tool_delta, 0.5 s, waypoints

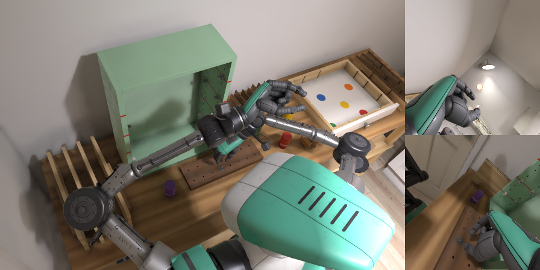R 184 1053 630, -3 100 -3, -90 -4 -43, 10, tips 15 30 125, 15 64 126, 6 44 74, -10 40 66, -22 39 59. L 285 551 504, 97 -11 -20, -16 29 -94, 9, tips 15 -30 124, 15 -65 125, 7 -43 74, -10 -40 66, -22 -39 59. Base. Camera 1126, 8 81 57, 99 -10 0

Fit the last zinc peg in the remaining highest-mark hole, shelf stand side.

R509500532499500500501t500500500i500500500m500500500r500500500l500500500 L500500500500500500501t500500500i500500500m500500500r500500500l500500500 B500500500
